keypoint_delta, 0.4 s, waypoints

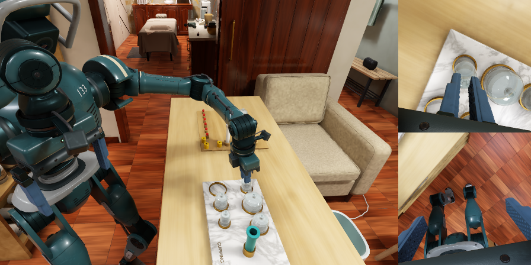R -215 306 286, 0 100 0, -48 0 -88, 110. L 156 552 543, 17 98 6, 29 1 -96, 13. Base. Camera 637, 0 57 82, 100 0 0

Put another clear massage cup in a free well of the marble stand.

R500500500 L527501508463503494466503484 B500500500
